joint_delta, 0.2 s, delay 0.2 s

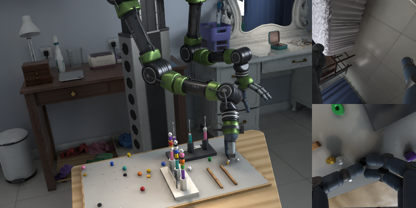R joints -14 19 70 -35 -69 -116, 617 -151 14, 0 0 -100, -73 69 0, 2, tips 0 -10 129, 12 12 131, -12 6 130. L joints 0 -18 119 -2 -100 -3, 438 224 68, 66 0 -76, -75 6 -65, 126, tips 0 75 145, 12 -74 147, -12 -74 147. Torso joints 641. Base. Camera 1346 -957 670, -77 52 -37, 59 81 -9

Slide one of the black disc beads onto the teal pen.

R500498516503490492499t500502500i500495498m500500500 B500500500
